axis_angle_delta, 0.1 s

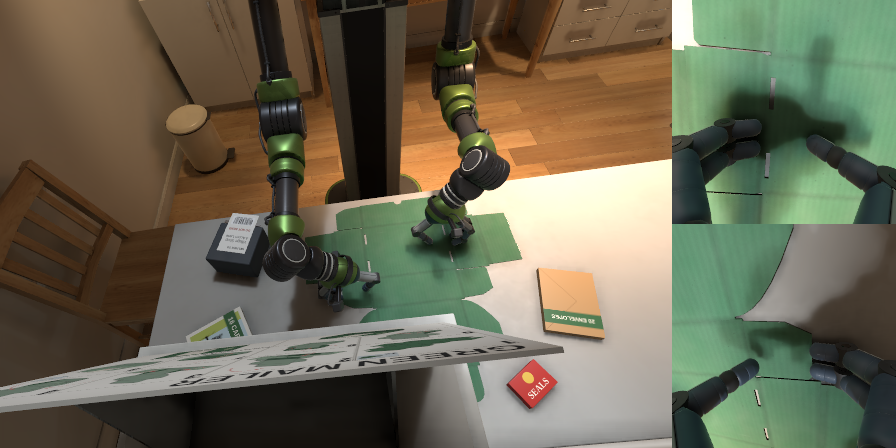R 635 -89 8, -1 21 -98, 3 -98 -21, 48, tips 0 -33 129, 12 32 131, -12 33 131. L 517 140 4, 18 1 -98, 4 -100 0, 43, tips 0 30 129, 12 -30 130, -12 -30 129. Base. Camera 965 -42 806, -55 -9 -83, 3 99 -12

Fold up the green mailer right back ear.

right position: 0.0 0.4 1.3; rotation: 0.83 0.55 0.13 0.1; gripper: 4.8; thumb: 0.0 0.0 0.0; index: 0.0 -0.1 0.0; middle: 0.0 -0.1 -0.1
left position: -0.2 0.0 -0.6; rotation: -0.06 0.98 0.20 0.3; gripper: 4.4; thumb: 0.0 0.1 0.1; index: 0.0 0.0 0.0; middle: 0.0 0.1 0.1
base: 0.0 0.0 0.0
